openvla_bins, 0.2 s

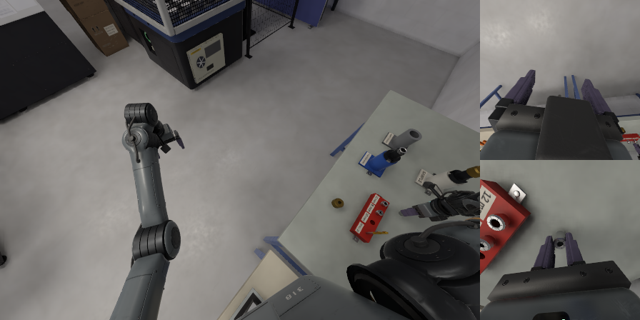R 768 237 729, 0 43 90, 97 -20 10, 24. L -292 -42 663, 0 43 90, 89 -41 19, 94. Camera 802, 0 -43 -90

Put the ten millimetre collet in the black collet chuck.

128 128 128 128 128 128 0 128 128 128 128 128 128 255
